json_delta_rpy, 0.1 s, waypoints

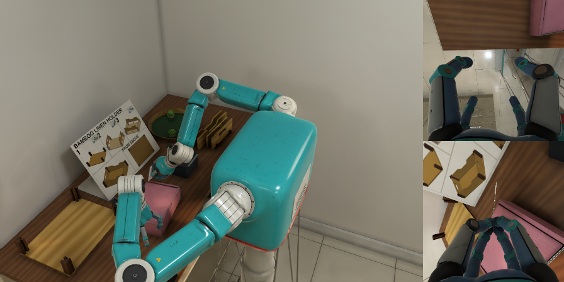R 498 -22 147, 67 3 -74, -73 23 -65, 0, tips 0 -6 123, 7 0 124, 0 6 122, -7 0 124. L 296 334 260, 0 -8 -100, 72 -69 6, 90, tips 0 52 123, 51 0 123, 0 -52 123, -51 0 123. Base. Camera -299 986 1261, 37 -71 -60, -89 -45 -2

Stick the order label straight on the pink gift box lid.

{"right": {"position": {"x": -27.0, "y": 76.0, "z": 0.0}, "rotation": {"roll": 11.5, "pitch": 5.7, "yaw": -5.5}, "thumb": {"thumb_x": 0.0, "thumb_y": 9.6, "thumb_z": -5.4}, "index": {"index_x": -17.6, "index_y": 0.0, "index_z": -10.5}, "middle": {"middle_x": 0.0, "middle_y": -11.6, "middle_z": -6.6}, "ring": {"ring_x": 16.4, "ring_y": 0.0, "ring_z": -10.2}}, "left": {"position": {"x": -0.1, "y": 0.5, "z": -0.2}, "grip": 0.72, "thumb": {"thumb_x": 0.0, "thumb_y": 0.2, "thumb_z": 0.0}, "index": {"index_x": 0.3, "index_y": 0.0, "index_z": 0.0}, "middle": {"middle_x": 0.0, "middle_y": 0.2, "middle_z": -0.2}, "ring": {"ring_x": 0.0, "ring_y": 0.0, "ring_z": -0.1}}, "base": {"forward": -0.4, "left": 0.0, "turn_left": 0.0}}
